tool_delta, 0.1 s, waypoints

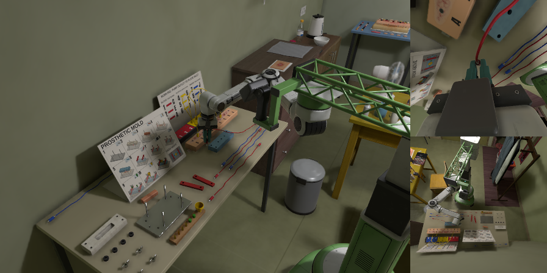R 2 977 1384, -4 99 -11, 98 6 18, 11. Base. Camera 1086, 0 57 82, 100 1 0

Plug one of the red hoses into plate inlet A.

R533486493507543455489 B500500500
